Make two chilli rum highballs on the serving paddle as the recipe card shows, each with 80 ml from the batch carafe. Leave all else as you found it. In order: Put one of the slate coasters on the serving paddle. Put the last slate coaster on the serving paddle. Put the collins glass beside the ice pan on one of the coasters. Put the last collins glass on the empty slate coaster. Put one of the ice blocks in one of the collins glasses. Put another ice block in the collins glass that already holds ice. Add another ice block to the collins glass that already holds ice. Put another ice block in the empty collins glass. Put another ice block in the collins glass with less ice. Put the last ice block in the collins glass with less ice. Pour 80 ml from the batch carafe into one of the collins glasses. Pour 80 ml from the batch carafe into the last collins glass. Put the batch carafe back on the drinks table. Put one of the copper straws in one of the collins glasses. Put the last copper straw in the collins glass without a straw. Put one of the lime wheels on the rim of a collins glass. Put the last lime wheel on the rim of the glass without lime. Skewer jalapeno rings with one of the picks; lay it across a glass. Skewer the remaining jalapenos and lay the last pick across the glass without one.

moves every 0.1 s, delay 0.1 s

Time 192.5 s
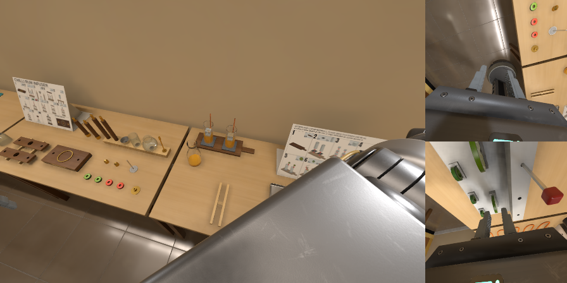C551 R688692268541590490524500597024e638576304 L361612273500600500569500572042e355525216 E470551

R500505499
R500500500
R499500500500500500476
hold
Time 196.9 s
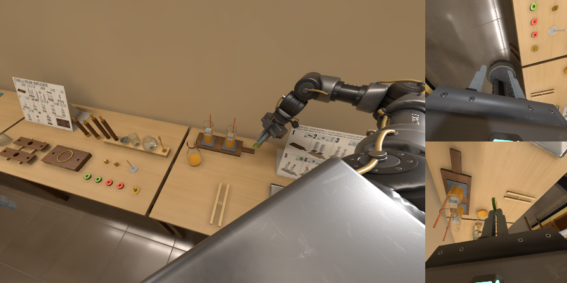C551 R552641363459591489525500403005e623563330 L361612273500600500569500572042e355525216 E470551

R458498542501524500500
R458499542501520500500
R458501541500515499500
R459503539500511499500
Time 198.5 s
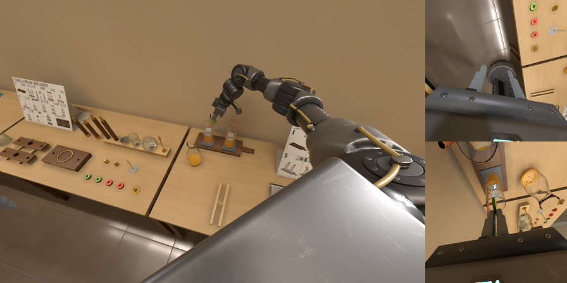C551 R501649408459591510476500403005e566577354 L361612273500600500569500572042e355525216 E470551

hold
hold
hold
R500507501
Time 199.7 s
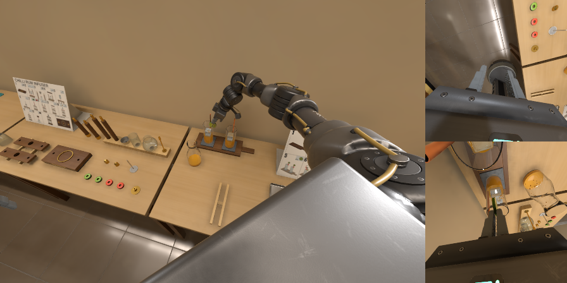C551 R501657409458590511476500403005e563580353 L361612273500600500569500572042e355525216 E470551

R500509500499500498515
hold
hold
hold
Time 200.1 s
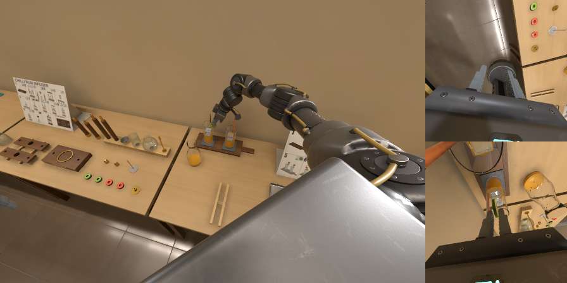C551 R501659409459591510476500403019e562581353 L361612273500600500569500572042e355525216 E470551

R501499499500500500500
hold
hold
hold
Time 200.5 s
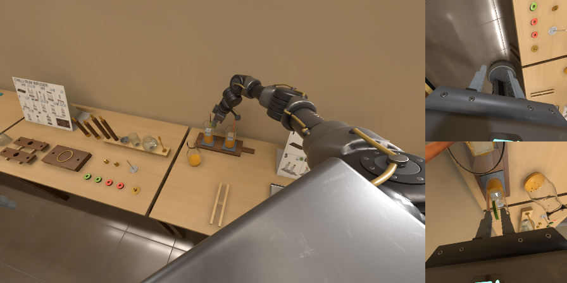C551 R501660408459591510476500403020e562581352 L361612273500600500569500572042e355525215 E470551

hold
hold
hold
R500499499
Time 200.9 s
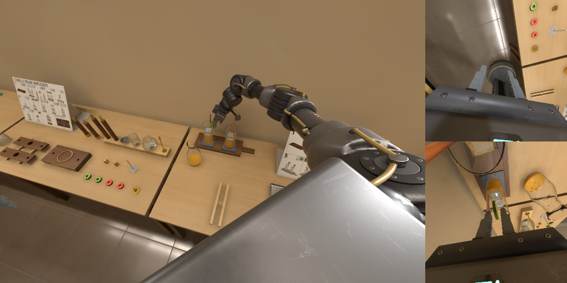C551 R501660408459591510476500403020e562581352 L361612273500600500569500572042e355525215 E470551

hold
hold
hold
R500485500
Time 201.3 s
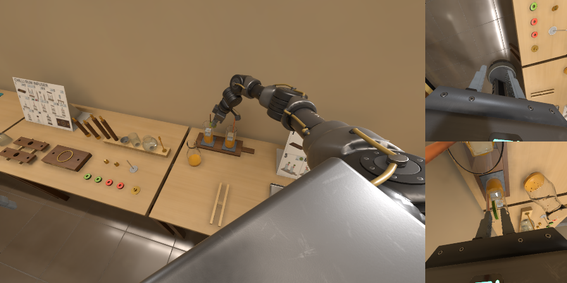C551 R501660409459591510476500403020e562581353 L361612273500600500569500572042e355525216 E470551

R500469499500500500504
R503460497501499500500
R508463491501497499500
R518474479503492498500e536490497
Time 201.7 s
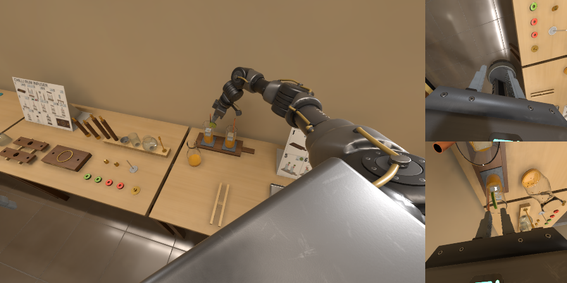C551 R501650408459591510476501403021e566577353 L361612273500600500569500572042e355525215 E470551

R527485469505487497500e547494492
R536496461505483496500e551497487
R539499458506481496500
R541502457507479495500
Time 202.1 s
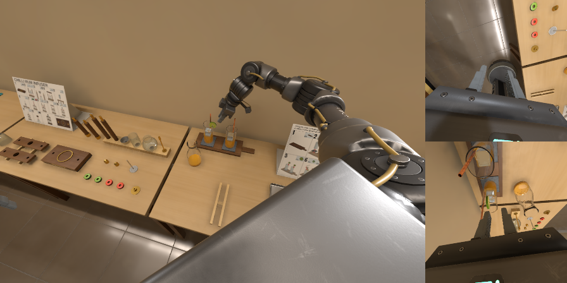C551 R512642397462592510492508401024e584574351 L361612273500600500569500572042e355525215 E470551

R540503459507478495500
R540504459507477495500
R540505459506477495500
R540507458506477495500
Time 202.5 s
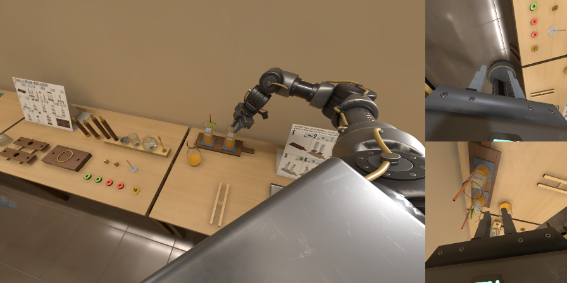C551 R528643380466593509523518404024e604572343 L361612273500600500569500572042e355525216 E470551

R540507459506477495500
R541507460506477495500
R541507460505477495500
R541508460505477495500
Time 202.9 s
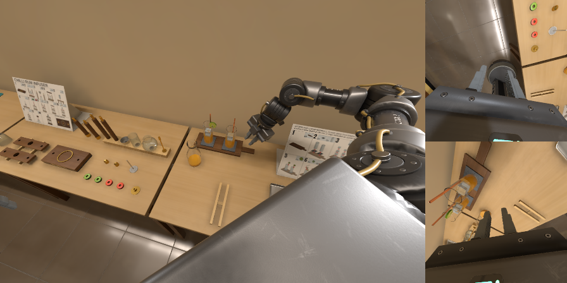C551 R545646364470595508554524419024e620566332 L361612273500600500569500572042e355525216 E470551

R541508460505477495500
R541508462505477495500
R541509462505477495500
R542509461504477496500
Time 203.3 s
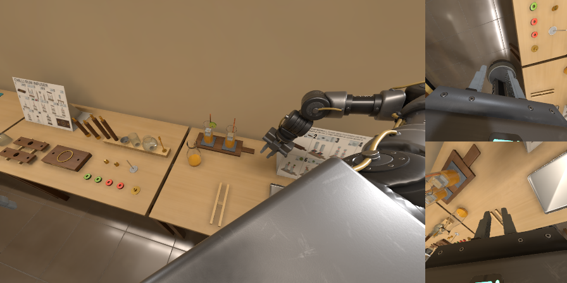C551 R563649348475597506579524443024e632556322 L361612273500600500569500572042e355525216 E470551

R541509462504477496500
R542509462504477496500
R541509462504477496500e510475479
R542510462504477496500
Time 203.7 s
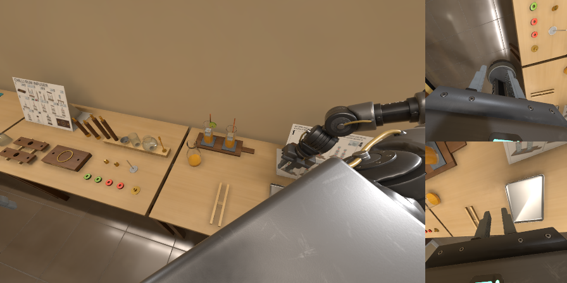C551 R578653334478598505593522470024e638543312 L361612273500600500569500572042e355525216 E470551

R541510463504477496500
R543511462503476496500
R542511464503476496500
R542511464503476496500
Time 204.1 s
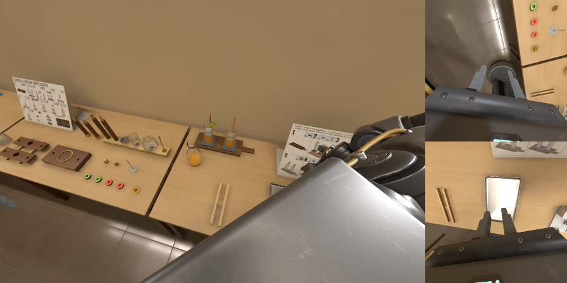C551 R598657317483599504598516507024e641534306 L361612273500600500569500572042e355525216 E470551

R542512464503476496500
R543512464502477496500
R543513464502476496500
R543514465502476496500
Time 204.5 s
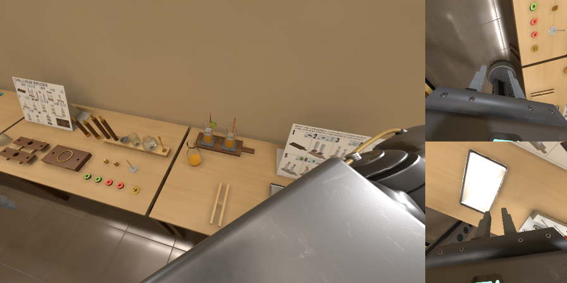C551 R616662302488599503591510540024e641532304 L361612273500600500569500572042e355525216 E470551

R543515466502476496500
R543515467501476496500
R544516467501476496500
R545517469501476496500
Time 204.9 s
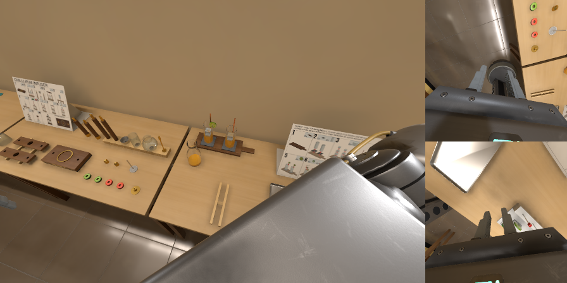C551 R632667290492600502575505566024e641539306 L361612273500600500569500572042e355525216 E470551

R544519472500477497500
R541521477500478497500
R537521482500480497500e498538497
R531520489500484497500e500530492
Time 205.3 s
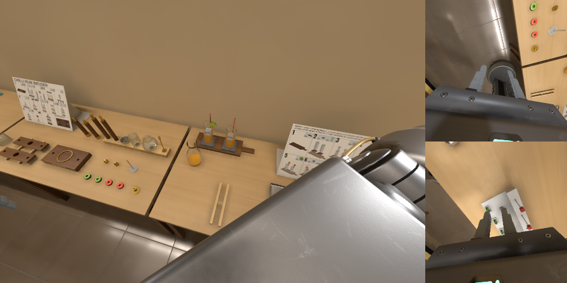C551 R652676277496600500545501589024e640555308 L361612273500600500569500572042e355525216 E470551

R526517493500487497500
R517514499501491498500
R511509500500494499500
R505505500
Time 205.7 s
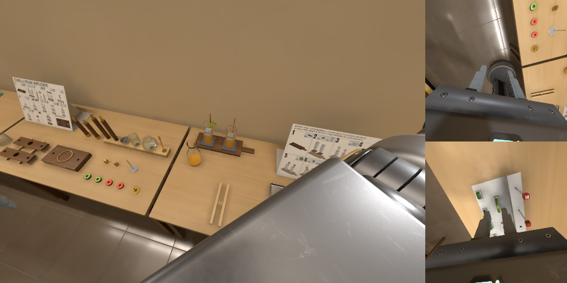C551 R663683274499600500526500596024e640566305 L361612273500600500569500572042e355525216 E470551

hold
hold
hold
hold
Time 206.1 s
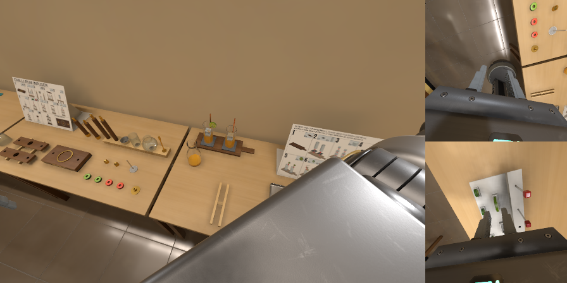C551 R665685274500600500524500597024e640567305 L361612273500600500569500572042e355525215 E470551

hold
hold
hold
hold
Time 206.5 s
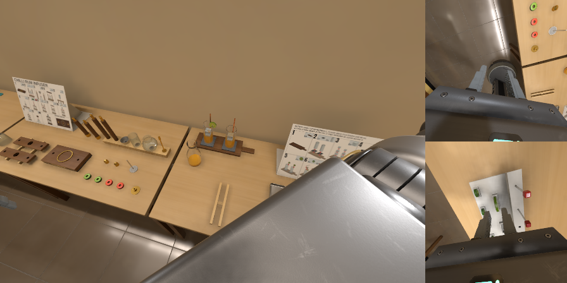C551 R665685274500600500524500597024e640567305 L361612273500600500569500572042e355525216 E470551

hold
R500500501
hold
hold
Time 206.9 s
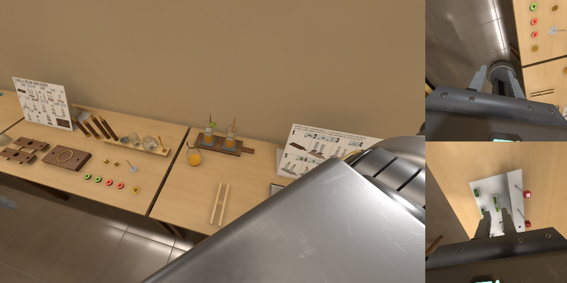C551 R665685274500600500524500597024e640567305 L361612273500600500569500572042e355525216 E470551

hold
R500511500
R499521501
R498526501
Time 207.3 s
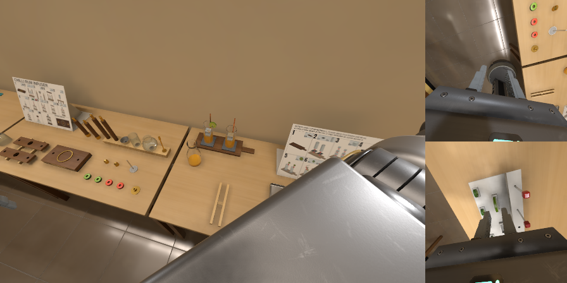C551 R665686274500600500524500597024e640568305 L361612273500600500569500572042e355525216 E470551

R500522501
R500513500
hold
hold
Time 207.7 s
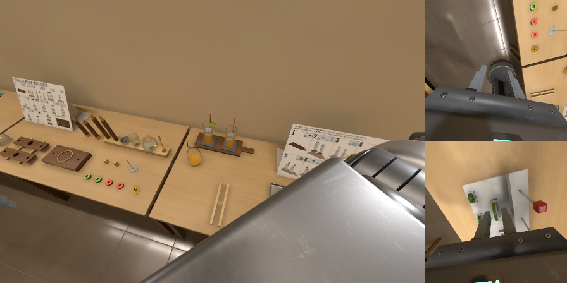C551 R664695274499600500524500597024e639576302 L361612273500600500569500572042e355525215 E470551

R500500500500500499476
hold
R500500500
hold
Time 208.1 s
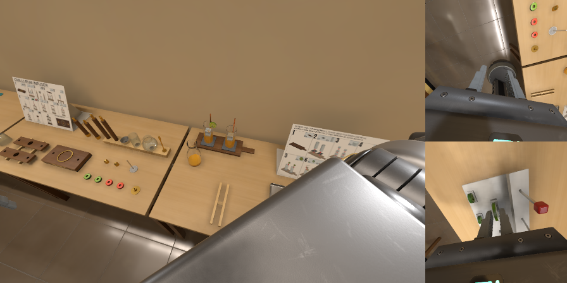C551 R664695275500600500524500597016e639576303 L361612273500600500569500572042e355525216 E470551

hold
hold
R500486500
R498474500
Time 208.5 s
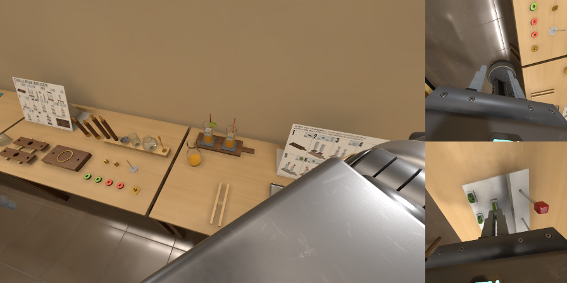C551 R664695274500600500524500597005e639576303 L361612273500600500569500572042e355525216 E470551

R489474500
R477483501
R462490504
R451492509
